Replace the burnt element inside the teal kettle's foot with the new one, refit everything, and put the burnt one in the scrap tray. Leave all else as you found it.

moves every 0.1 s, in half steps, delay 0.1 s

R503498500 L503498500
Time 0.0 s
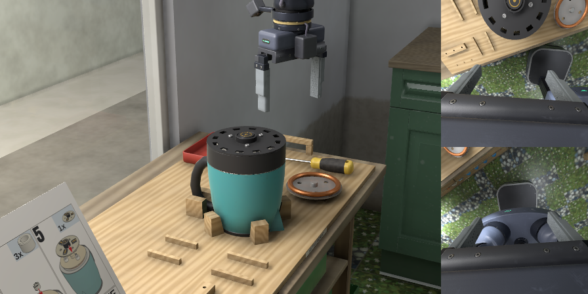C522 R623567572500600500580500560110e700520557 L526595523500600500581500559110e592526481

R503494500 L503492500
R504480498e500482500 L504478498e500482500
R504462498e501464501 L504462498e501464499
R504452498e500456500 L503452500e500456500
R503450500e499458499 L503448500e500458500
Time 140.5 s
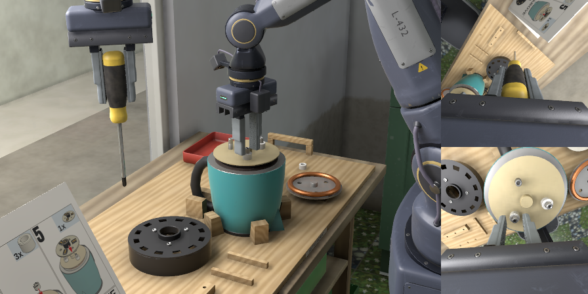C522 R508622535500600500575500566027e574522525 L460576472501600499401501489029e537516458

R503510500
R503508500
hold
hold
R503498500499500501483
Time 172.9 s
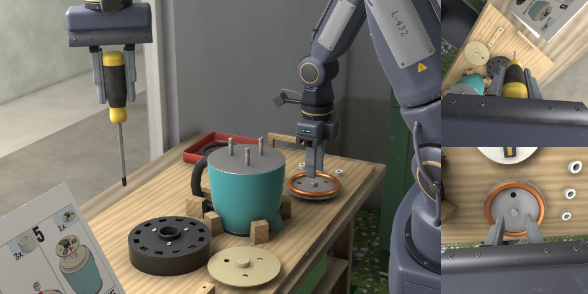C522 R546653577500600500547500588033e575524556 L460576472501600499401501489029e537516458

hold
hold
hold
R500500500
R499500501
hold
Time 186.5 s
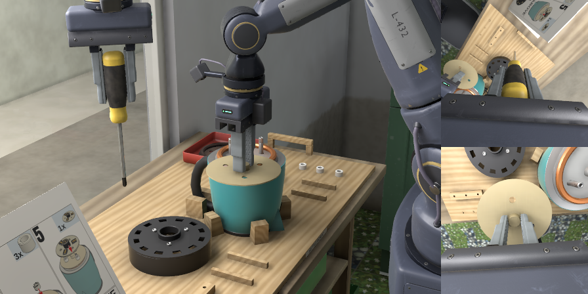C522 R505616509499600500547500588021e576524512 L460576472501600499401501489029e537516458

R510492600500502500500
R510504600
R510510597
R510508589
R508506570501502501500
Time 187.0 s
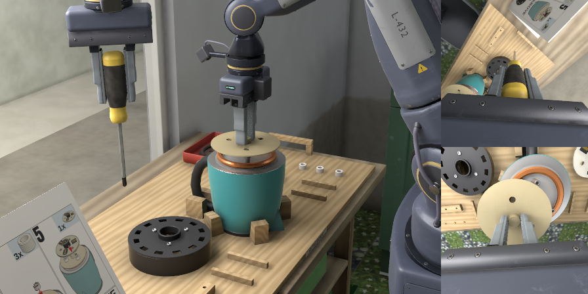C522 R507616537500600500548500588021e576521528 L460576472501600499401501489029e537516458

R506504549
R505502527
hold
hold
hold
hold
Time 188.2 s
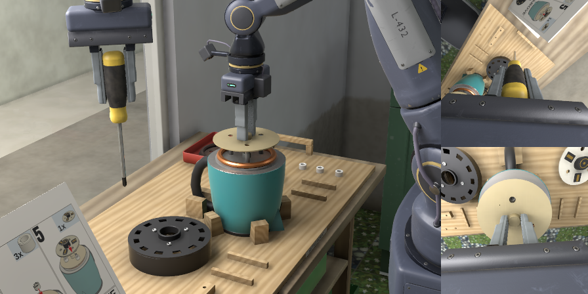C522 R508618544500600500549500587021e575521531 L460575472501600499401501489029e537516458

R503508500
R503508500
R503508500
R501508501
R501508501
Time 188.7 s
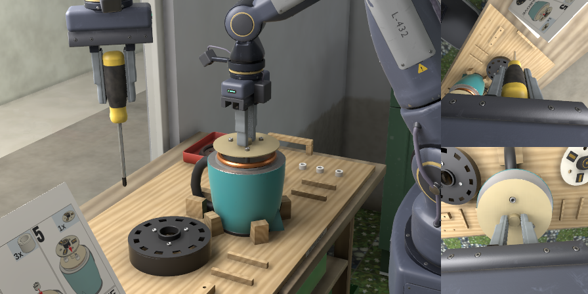C522 R508621544500600500549500587021e574522531 L460575472501600499401501489029e537516458

R503508500
R503510500
R503508500
R503508500
R503508500
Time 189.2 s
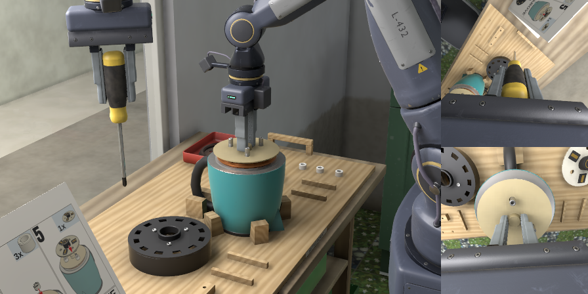C522 R508624544500600500549500587021e573523531 L460575472501600499401501489029e537516458

R503508500e491506492
Re494504492
hold
hold
R503498500
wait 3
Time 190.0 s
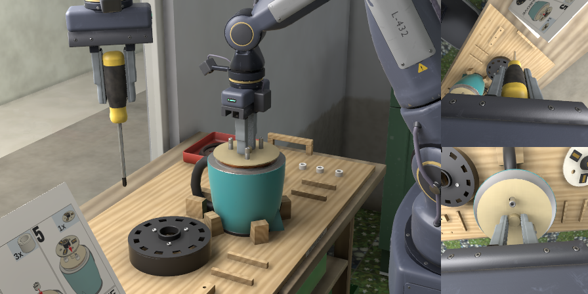C522 R508625544500600500549500587021e572523530 L460576472501600499401501489029e537516458

R503498500500500500510
hold
hold
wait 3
R501492501
R501474501
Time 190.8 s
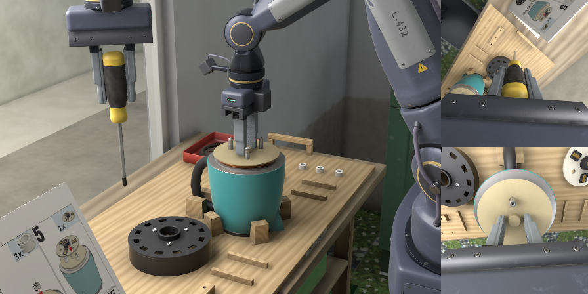C522 R508625544500600500549500587031e572523530 L460575472501600499401501489029e537516458

R507456510500500500505
R519444529
R534452554
R546474579
R554492592
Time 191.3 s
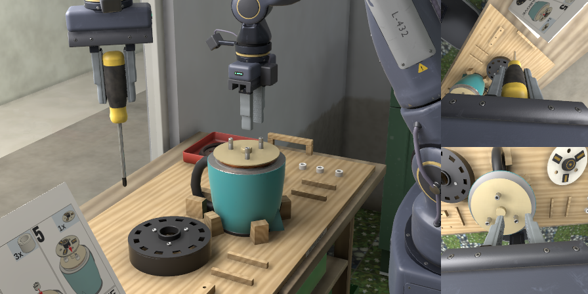C522 R512614552500600500549500587036e578519533 L460575472501600499401501489029e537516458

R555498596
R557500597
R558500599e521494542
R557500597500498500500e518496539
R557500597
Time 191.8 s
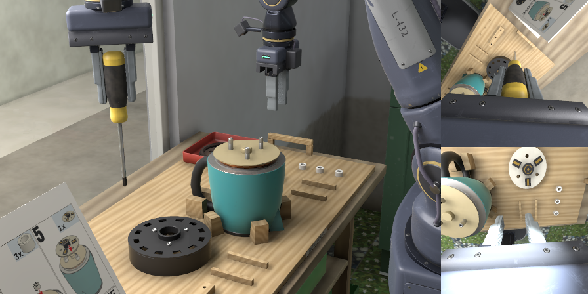C522 R527614579500600499549500587036e586515546 L460575472501600499401501489029e537516458

R557506594
R554520592
R549542585
R540566571
R531584551
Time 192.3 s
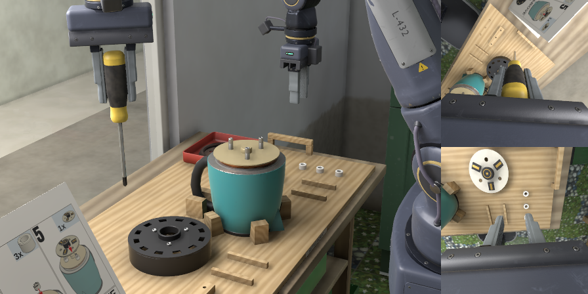C522 R541623605500600499548501588036e587518562 L460575472501600499401501489029e537516458

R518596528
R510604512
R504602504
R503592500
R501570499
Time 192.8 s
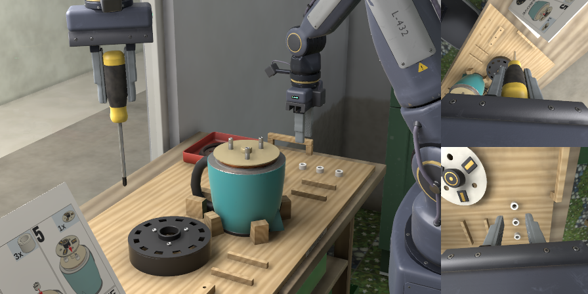C522 R543648609500600499548500588036e578528570 L460575472501600499401501489029e537516458

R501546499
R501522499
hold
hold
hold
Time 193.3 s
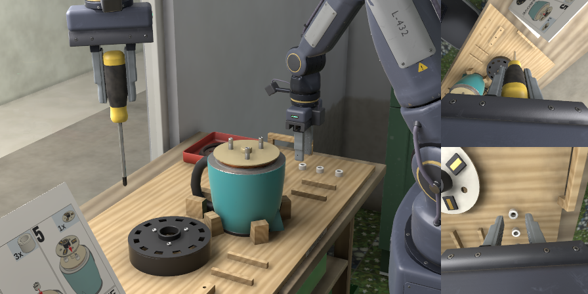C522 R543656609500600499548500588036e573534574 L460575472501600499401501489029e537516458

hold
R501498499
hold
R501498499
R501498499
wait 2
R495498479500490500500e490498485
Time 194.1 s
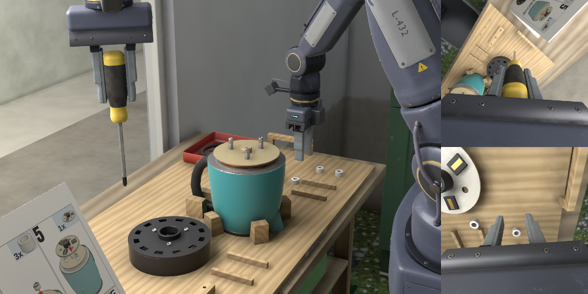C522 R543656609500600499548500588036e573534574 L460575472501600499401501489029e537516458

R487498455500478500500
R479498431501466499500
R476498420501460501500
R479500428501464501500
R484500447500474500500
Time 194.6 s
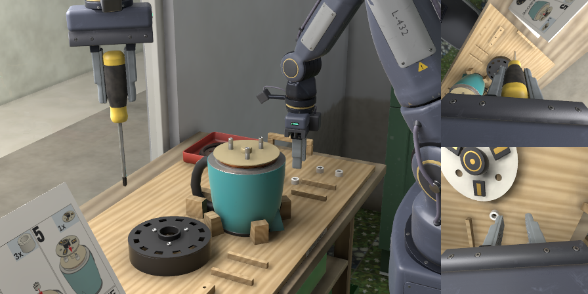C522 R539656596500600500527500596036e571532567 L460575472501600499401501489029e537516458

R493500472500486500500
R498498490
hold
hold
R501512501
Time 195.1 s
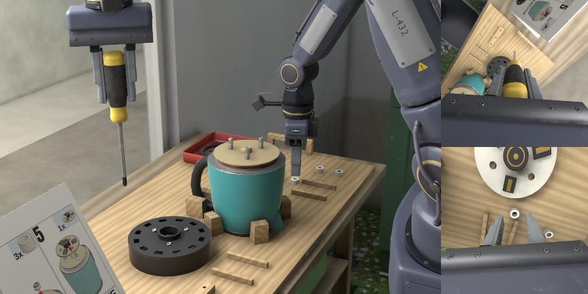C522 R537656589500600501515500599036e570531564 L460575472501600499401501489029e537516458

R503526500499500499500
R501528499
R501522499
R503514500
R503510500
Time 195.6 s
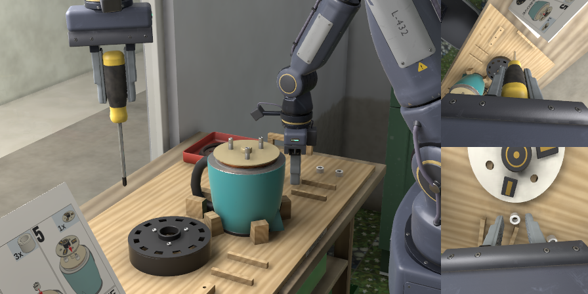C522 R537662588501600500515500599036e567535565 L460575472501600499401501489029e537516458

hold
hold
R501500499500500500474
hold
hold
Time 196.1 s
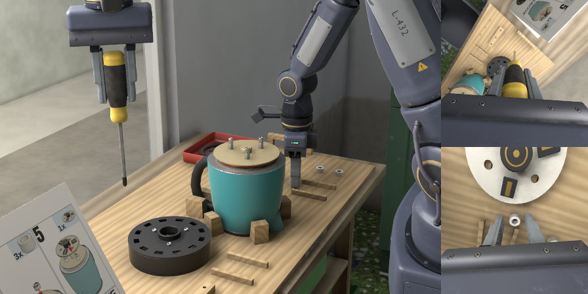C522 R537663588501600500515500599036e567536566 L460575472501600499401501489029e537516458

hold
hold
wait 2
R501498501500500500504
hold
hold
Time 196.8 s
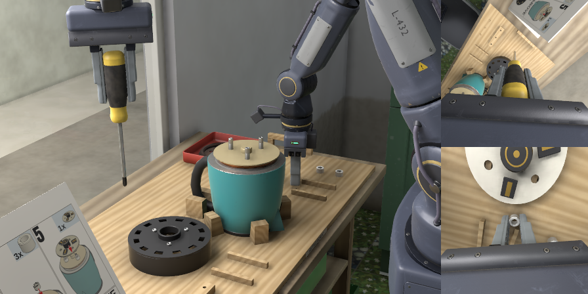C522 R537663589501600500515500599016e567536566 L460575472501600499401501489029e537516458

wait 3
R501480499
R501456499
R503432500
R503416500
R503406500
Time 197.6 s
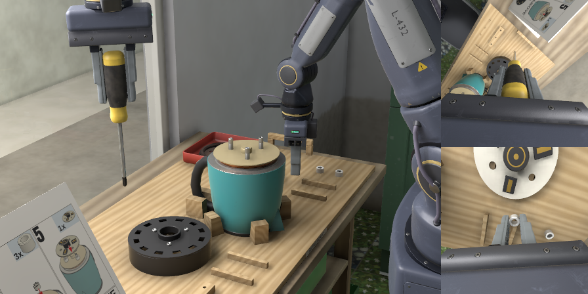C522 R537655589500600500515500599016e571530564 L460575472501600499401501489029e537516458

R501400499
R498400496500502500500
R493402490e544466470
R479406478500506500500e533472465
R466416460500510500500
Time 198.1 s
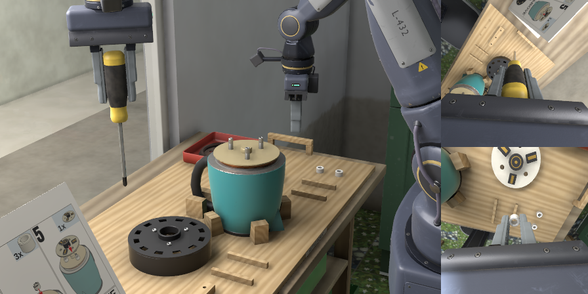C522 R535626587500600500516500599016e587516555 L460575472501600499401501489029e537516458

R453440445500514500500
R441462434500516500500
R434484427500518500500
R433498426500518500500
R434508424500518500500
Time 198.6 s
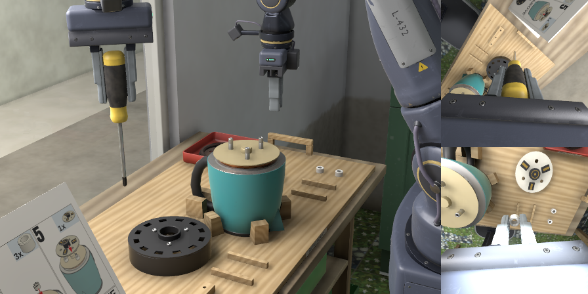C522 R522614573501600500529500596016e584516546 L460575472501600499401501489029e537516458

R435510426499518501500
R438510431499518501500e453532456
R444508437499516501500
R456506448500512500500
R466504463500510500500
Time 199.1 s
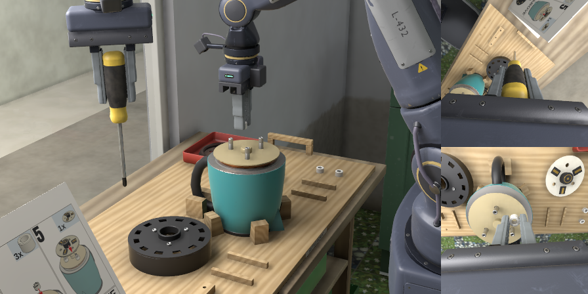C522 R504617552501600500545500589016e571524533 L460576472501600499401501489029e537516458

R484502479
hold
hold
hold
hold
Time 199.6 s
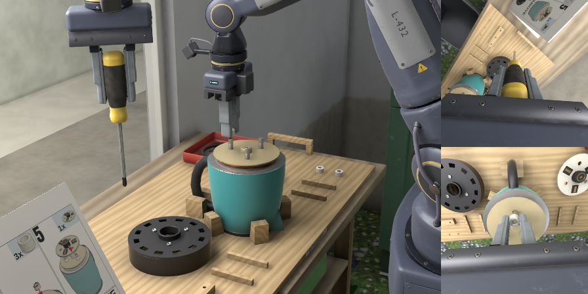C522 R500618548501600500548500588016e569526532 L460575472501600499401501489029e537516458

hold
R503500503
hold
hold
R504498501
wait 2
R503500500
R503502500
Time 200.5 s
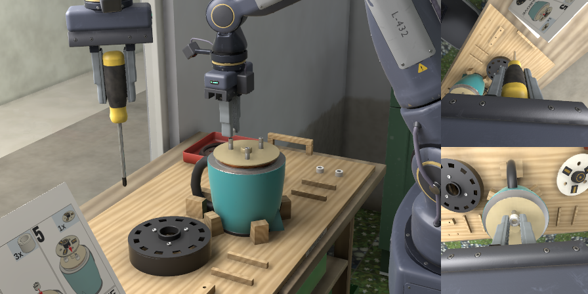C522 R500618548501600500548500588016e569526532 L460575472501600499401501489029e537516458

R503506500499500501500
R503508500
R503508500
R503508500
R503510500
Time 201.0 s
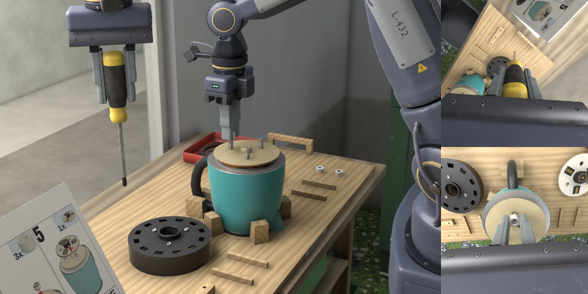C522 R500620548500600499548500588016e569526532 L460575472501600499401501489029e537516458

R501510501
R501510501
R503508500
R503510500
R503510500
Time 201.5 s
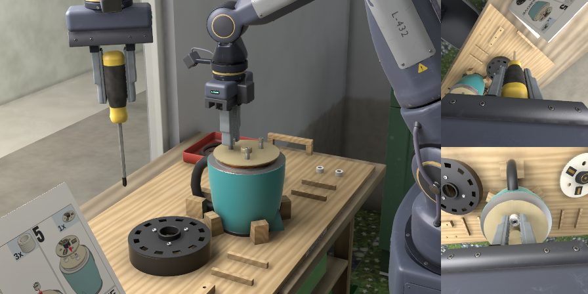C522 R500623548501600499548500588016e568527532 L460575472501600499401501489029e537516458

R503508500
R501508501
R501506501
R503502500
hold
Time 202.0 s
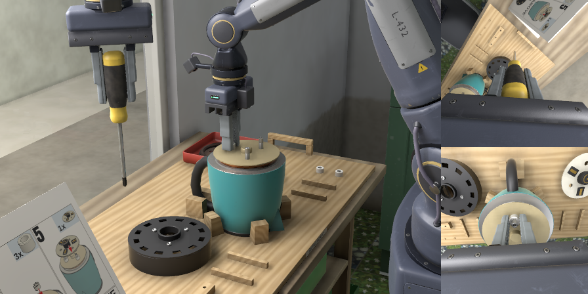C522 R500625548501600499548500588016e567528532 L460575472501600499401501489029e537516458

hold
R503500500500500500511
hold
hold
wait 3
R504488501
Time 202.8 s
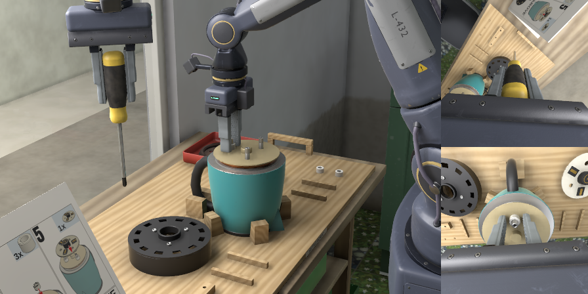C522 R500625548501600499548500588027e567528532 L460576472501600499401501489029e537516458

R504470501
R510452510500502500508
R522444523500504500500
R541454541500506500500
R561476560500510500500
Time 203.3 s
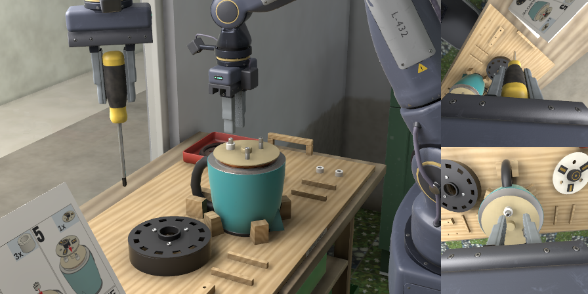C522 R503615552501600499550500587027e571524533 L460576472501600499401501489029e537516458

R572494573500514500500e539472526
R573500574500514500500
R575498575501514501500
R576498577501514501500
R576498574500514500500
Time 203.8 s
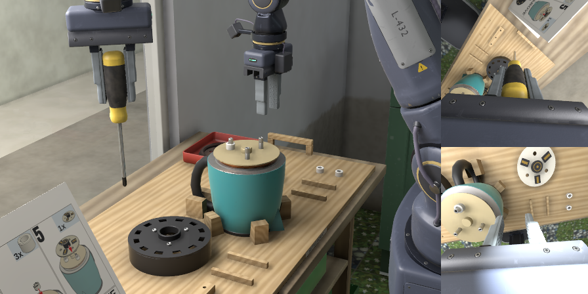C522 R522613571500600499560501580035e583516541 L460575472501600499401501489029e537516458

R573500574501512499500
R572502573501512499500
R572506573500514500500e524494528
R572516570500514500500
R567534566500512500500
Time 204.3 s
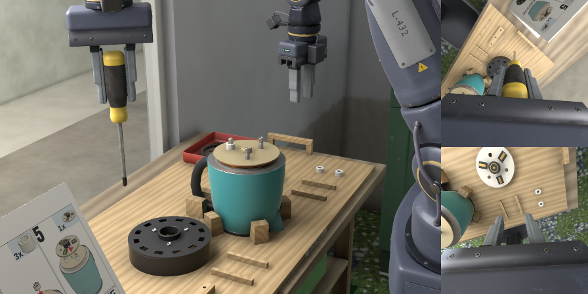C522 R543615593500600499570501571035e593513552 L460575472501600499401501489029e537516458

R557556556500510500500
R545576545501508499500
R529588530501506499500
R516596515
R509596505
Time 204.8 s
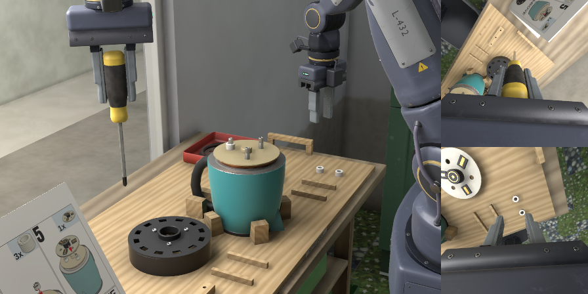C522 R553634604500600499575500566035e588517560 L460575472501600499401501489029e537516458

R506594500
R501580499
R501560499
R501538499
hold
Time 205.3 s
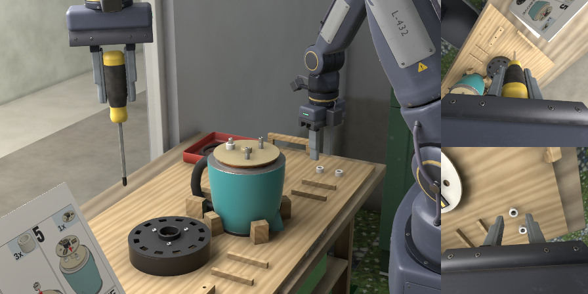C522 R553655604500600500575500566035e576529570 L460575472501600499401501489029e537516458

hold
hold
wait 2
R500498497
hold
hold
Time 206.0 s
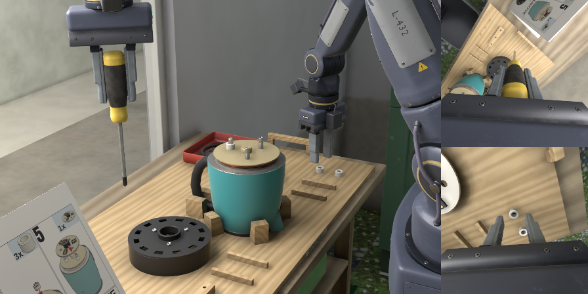C522 R553656604500600500575500566035e576530571 L460575472501600499401501489029e537516458

hold
R501514499
R501526499
R503528500
R503522500501500501500
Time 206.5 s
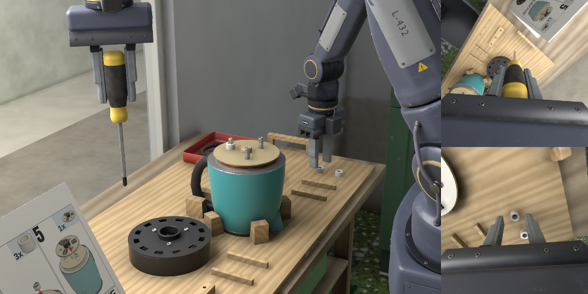C522 R553660604500600500575500566035e574532572 L460575472501600499401501489029e537516458

R501516499
R501510499
R503504500
hold
hold
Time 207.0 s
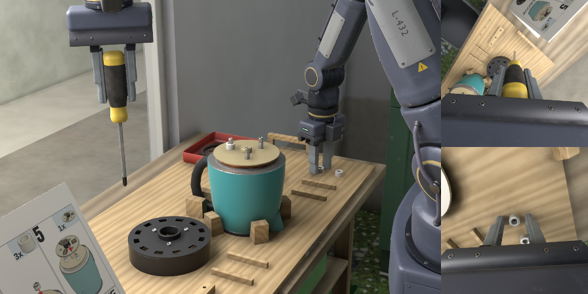C522 R553663604500600500575500566035e573535574 L460575472501600499401501489029e537516458

R501498499500500500474
hold
hold
hold
hold
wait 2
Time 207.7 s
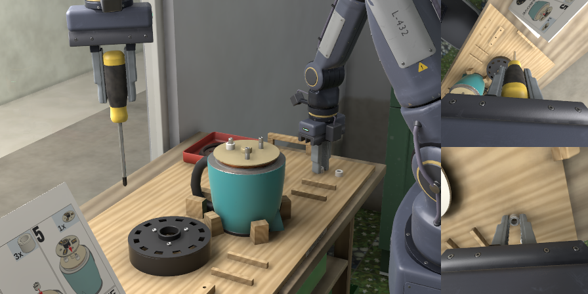C522 R553663604500600500575500566017e573535574 L460575472501600499401501489029e537516458

hold
R501480499500500500504
R501456499
R503430500e524460465
R500412500e534450458
R500400500e544448456
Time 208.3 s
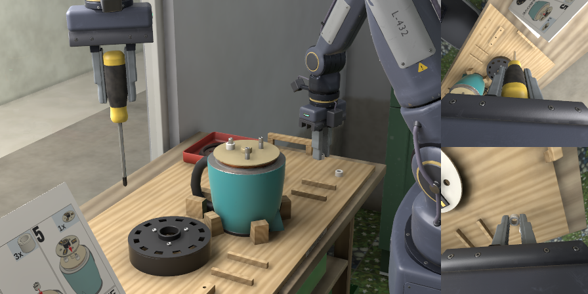C522 R553652604500600500575500566017e576529570 L460575472501600499401501489029e537516458

R501394499e548450457
R498392493
R492398485
R481408468
R467418450
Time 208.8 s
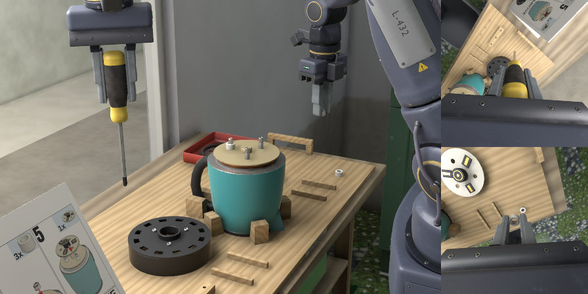C522 R552624601500600500575500566017e590515558 L460575472501600499401501489029e537516458

R454442432
R447464420
R445486415
R443500411
R442506410e466510452
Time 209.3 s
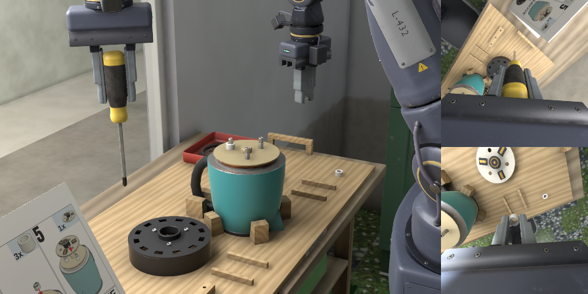C522 R538614582500600501575499566017e594511547 L460575472501600499401501489029e537516458

R442508410e463512449
R443506411
R443506414
R443508414
R445508413
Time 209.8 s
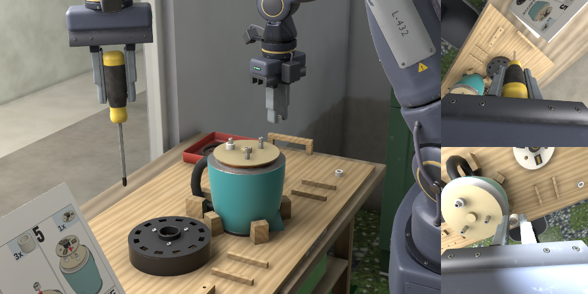C522 R521616555500600501575499566017e583516531 L460575472501600499401501489029e537516458

R446506417
R449504422
R460504435
R473504456
R489500479e491510483
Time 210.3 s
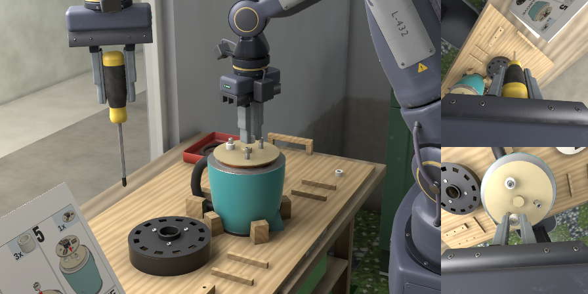C522 R508618536500600500575499566017e576521522 L460576472501600499401501489029e537516458

R497498494
hold
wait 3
R504500501
R506500503
hold
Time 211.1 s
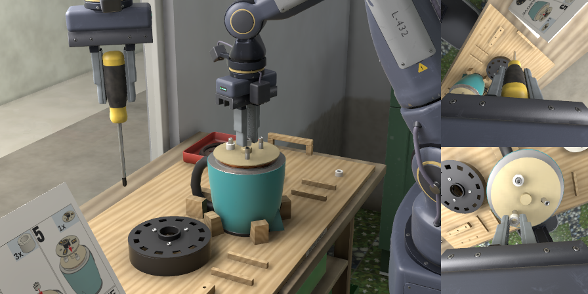C522 R508618535500600500575500566017e576522521 L460575472501600499401501489029e537516458

hold
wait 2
R501502501
R501506501
R503508500
R503508500
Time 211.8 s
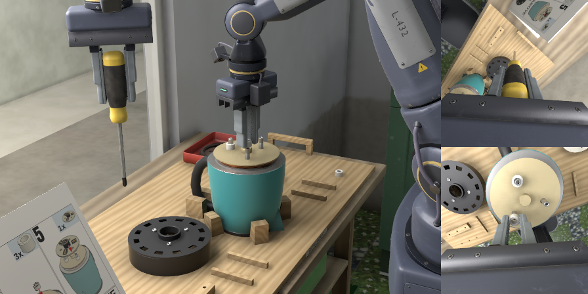C522 R508619536500600500575500566017e575522521 L460575472501600499401501489029e537516458

R503508500
R503508500
R504508501
R503508503
R501508501
